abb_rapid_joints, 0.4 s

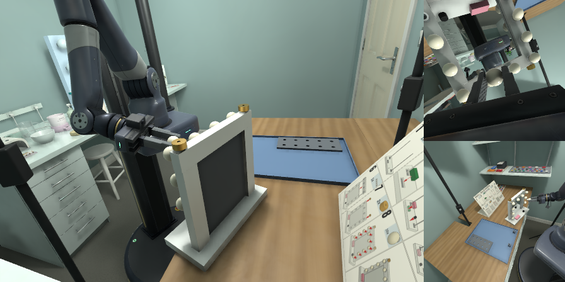R joints 55 42 117 87 73 31, 422 -149 236, 82 50 -29, -48 87 15, 28. Torso joints 580. Base. Camera 843 -413 454, -66 62 -43, 72 68 -12
MoveAbsJ [55.3,42.1,116.5,86.8,73.2,31.0], vmax, fine, tool0;
g_MoveTo 28.2;
Set_torso [579.7];
Set_base [0.0,0.0,0.0];

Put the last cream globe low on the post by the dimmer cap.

MoveAbsJ [59.2,55.5,112.6,96.4,74.2,32.0], vmax, fine, tool0;
g_MoveTo 0.0;
Set_base [0.1,0.0,0.0];
